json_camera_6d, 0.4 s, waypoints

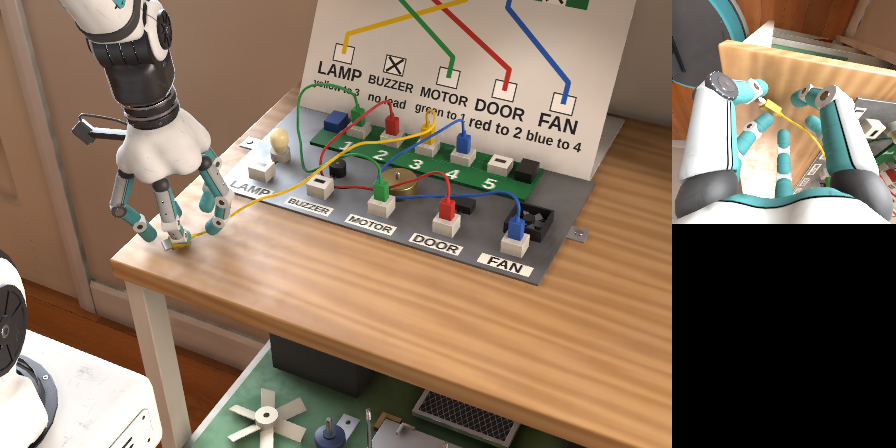R -179 -5 1202, 13 76 64, 94 -29 15, 60, tips 0 -43 147, 25 -8 146, 22 30 147, -21 28 147, -21 -7 147. Base. Camera 1583, -4 -78 -62
{"arm": {"position": [-0.179, -0.005, 1.202], "rotation": [-0.301, -0.581, 0.756, 0.945, -0.290, 0.154], "gripper": 0.060, "thumb": [0.000, -0.043, 0.147], "index": [0.025, -0.008, 0.146], "middle": [0.022, 0.030, 0.147], "ring": [-0.021, 0.028, 0.147], "little": [-0.021, -0.007, 0.147]}, "base": [0.000, 0.000, 0.000]}

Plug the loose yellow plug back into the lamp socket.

{"arm": {"position": [-0.184, -0.010, 1.211], "rotation": [-0.302, -0.582, 0.755, 0.944, -0.290, 0.154], "gripper": 0.060, "thumb": [0.000, -0.043, 0.147], "index": [0.025, -0.009, 0.147], "middle": [0.022, 0.030, 0.147], "ring": [-0.021, 0.028, 0.147], "little": [-0.021, -0.006, 0.147]}, "base": [0.000, 0.000, 0.000]}
